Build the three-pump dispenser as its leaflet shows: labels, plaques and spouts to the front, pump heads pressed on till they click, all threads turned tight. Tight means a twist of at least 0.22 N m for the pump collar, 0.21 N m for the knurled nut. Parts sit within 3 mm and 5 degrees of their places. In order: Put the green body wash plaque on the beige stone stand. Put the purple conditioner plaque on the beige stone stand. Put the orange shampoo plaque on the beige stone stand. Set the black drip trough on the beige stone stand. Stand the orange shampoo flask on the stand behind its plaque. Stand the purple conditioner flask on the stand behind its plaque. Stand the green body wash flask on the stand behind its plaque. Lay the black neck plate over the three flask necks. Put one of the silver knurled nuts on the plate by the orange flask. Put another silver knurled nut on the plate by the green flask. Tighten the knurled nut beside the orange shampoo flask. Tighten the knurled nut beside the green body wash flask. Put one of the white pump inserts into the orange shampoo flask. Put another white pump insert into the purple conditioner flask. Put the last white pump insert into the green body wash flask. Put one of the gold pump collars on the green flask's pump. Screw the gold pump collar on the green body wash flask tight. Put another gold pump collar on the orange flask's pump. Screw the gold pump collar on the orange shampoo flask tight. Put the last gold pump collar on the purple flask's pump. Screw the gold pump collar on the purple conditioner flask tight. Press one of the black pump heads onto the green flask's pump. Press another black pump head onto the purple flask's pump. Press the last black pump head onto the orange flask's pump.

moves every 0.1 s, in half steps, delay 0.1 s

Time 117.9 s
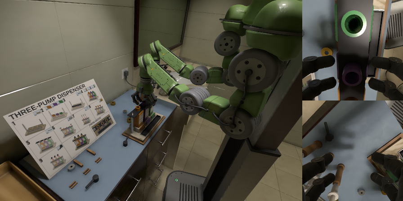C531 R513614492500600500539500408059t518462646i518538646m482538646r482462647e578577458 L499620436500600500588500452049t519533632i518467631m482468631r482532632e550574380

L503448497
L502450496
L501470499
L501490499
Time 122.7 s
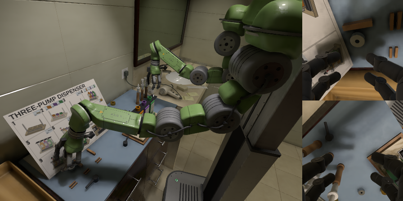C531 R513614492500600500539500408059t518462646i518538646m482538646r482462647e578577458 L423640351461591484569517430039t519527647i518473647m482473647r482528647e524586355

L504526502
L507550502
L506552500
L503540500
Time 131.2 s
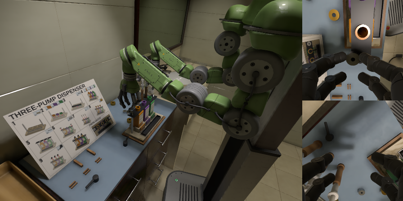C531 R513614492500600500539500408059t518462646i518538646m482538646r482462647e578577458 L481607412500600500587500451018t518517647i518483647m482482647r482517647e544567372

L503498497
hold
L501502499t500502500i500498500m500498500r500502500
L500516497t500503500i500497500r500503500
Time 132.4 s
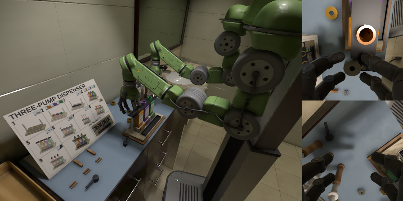C531 R513614492500600500539500408059t518462646i518538646m482538646r482462647e578577458 L482616412500600500588500452024t518520647i518480647m482481647r482520647e545571371

Lt500494500i500506500m500506500r500494500
hold
Lt500494500i500506500m500506500r500494500
Lt500494500i500506500m500506500r500494500
Lt500494500i500506500m500506500r500494500
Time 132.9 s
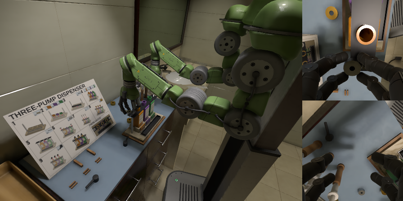C531 R513614492500600500539500408059t518462646i518538646m482538646r482462647e578577458 L482616412500600500588500452012t518514647i518486647m482486647r482514647e545572371

Lt500494500i500506500m500506500r500494500
Lt500494500i500506500m500506500r500494500
Lt500497499i500504499m500503499r500496499
Lt500495498i500507497m500508497r500493497
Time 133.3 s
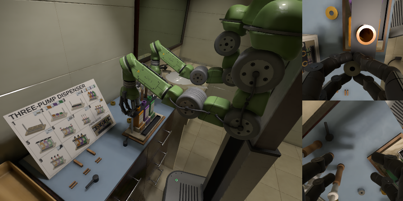C531 R513614492500600500539500408059t518462646i518538646m482538646r482462647e578577458 L482616412500600500588500452000t518507647i518492647m482492648r482508647e545571371

Lt500491496i500513494m500513494r500488494
Lt500489495i500515493m500516493r500485493
hold
L501496499
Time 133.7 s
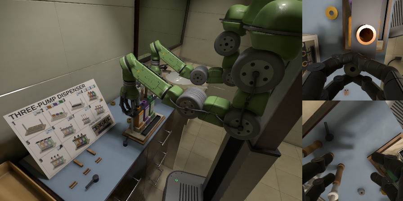C531 R513614492500600500539500408059t518462646i518538646m482538646r482462647e578577458 L482616412500600500588500452000t519503646i518496646m482497646r482504645e545572371

L500490500r500489495
L500478500500494500500
L501466499500482500500
L506462495500460500500e500478500
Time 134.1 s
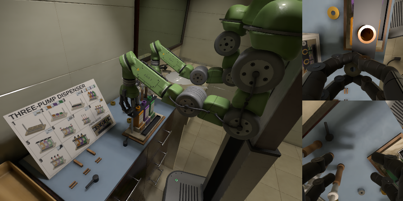C531 R513614492500600500539500408059t518462646i518538646m482538646r482462647e578577458 L481613412500600500590500456000t519503645i518496646m482498645r482504645e545570372

L515468489500434500500e506490495
L522478485500418500500e512500492
L526486481500414500500e516506488
L529492479500412500500e521508484
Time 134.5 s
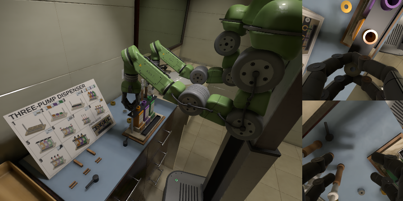C531 R513614492500600500539500408059t518462646i518538646m482538646r482462647e578577458 L484607410499600500600501504000t519503645i518496646m482498645r482504645e546567370

L529494479501410499500e521510484
L523504484501420499500e516512488
Re499500501 L515516489499436499500e510512493
L506518495499458499500
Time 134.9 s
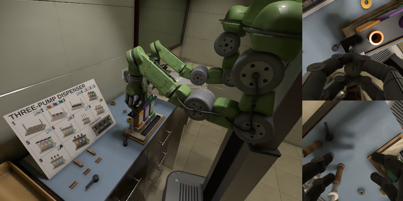C531 R513614492500600500539500408059t518462646i518538646m482538646r482462647e578577458 L490607406500600501579500561000t519503645i518496646m482498645r482504645e551570367

hold
L501502499500496500500
hold
hold
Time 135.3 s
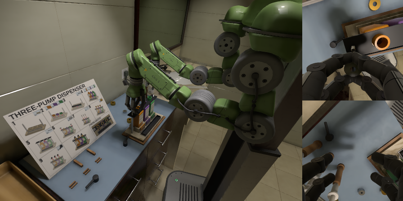C531 R513614492500600500539500408059t518462646i518538646m482538646r482462647e578577458 L490609406500600500570500571000t519503645i518496646m482498645r482504645e552571367

L488498514
L473500527
L479506522
L493514507
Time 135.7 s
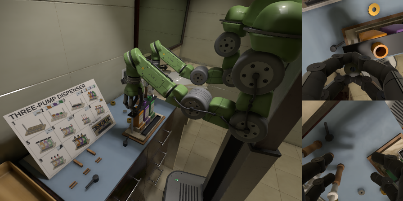C531 R513614492500600500539500408059t518462646i518538646m482538646r482462647e578577458 L486609410500600500570500571000t519503645i518496646m482498645r482504645e548570369

L501518499
L504514496
L506514497
L501514499
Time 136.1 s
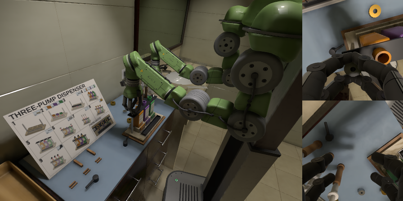C531 R513614492500600500539500408059t518462646i518538646m482538646r482462647e578577458 L486613410500600500570500571000t519503645i518496646m482498645r482504645e548573370

L501510499
L501504499
hold
hold
R481508476500484500500t500506500i500495500m500495500r500506500 Lt499496498i500509496m500508496r500491496
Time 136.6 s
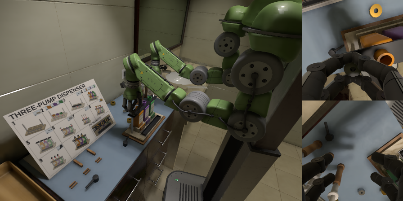C531 R513614492500600500539500408059t518462646i518538646m482538646r482462647e578577458 L486615410500600500570500571000t519503645i518496646m482498645r482504645e548574370

R458518451500464500500t500511500i500489500m500489500r500511500 Lt499504500i500499499m500498499r500501499
R441524435501450501500t500512500i500488500m500488500r500512500 Lt499514501i500488501m500486501r500512501
R431526427500442503500t500512500i500488500m500488500r500512500 Lt499516501i500485501m500483501r500516501
R424532431499440501500t500502499i500497499m500496499r500504499 Lt499515501i500484501m500482501r500516501
